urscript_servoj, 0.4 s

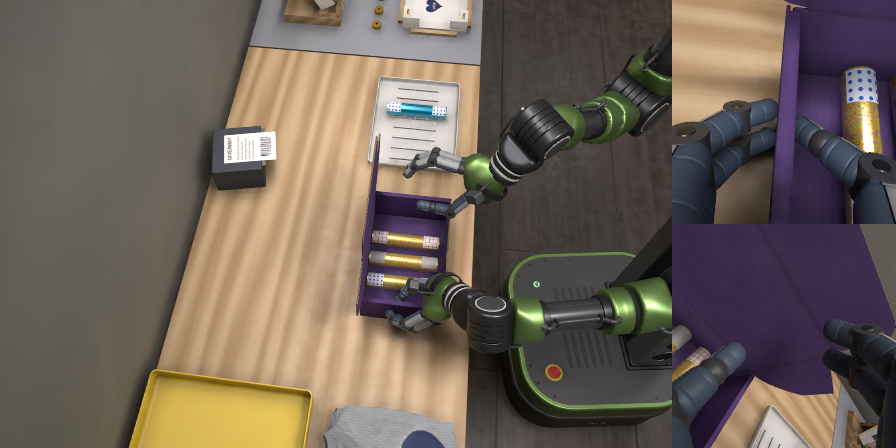R joints -35 8 116 -7 -91 59, 584 10 245, 90 -15 -42, 29 -50 81, 55, tips 0 -37 145, 12 35 146, -12 35 146. L joints 5 4 89 52 -72 52, 623 162 48, 66 -11 -74, -16 -99 0, 7, tips 0 12 144, 12 -12 146, -12 -12 146. Torso joints 665. Base. Camera 717 606 1186, 1 -49 -87, -100 2 -3
servoj([-0.6156, 0.1324, 2.0174, -0.1176, -1.5867, 1.0350]) # right
rq_move(144) # right
set_thumb([0.000, -0.037, 0.145]) # right
set_index([0.012, 0.035, 0.146]) # right
set_middle([-0.012, 0.035, 0.146]) # right
servoj([0.0873, 0.0683, 1.5512, 0.9107, -1.2580, 0.9112]) # left
rq_move(241) # left
set_thumb([0.000, 0.012, 0.144]) # left
set_index([0.012, -0.012, 0.146]) # left
set_middle([-0.012, -0.012, 0.146]) # left
set_torso([0.665])
set_base([0.000, 0.000, 0.0000])

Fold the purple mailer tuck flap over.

servoj([-0.6173, 0.2945, 1.9030, -0.2830, -1.7699, 0.7399]) # right
rq_move(140) # right
set_index([0.012, 0.036, 0.146]) # right
set_middle([-0.012, 0.036, 0.147]) # right
servoj([0.0877, 0.0674, 1.5530, 0.9109, -1.2586, 0.9112]) # left
rq_move(255) # left
set_thumb([0.000, 0.002, 0.140]) # left
set_index([0.012, -0.004, 0.143]) # left
set_middle([-0.012, -0.004, 0.143]) # left
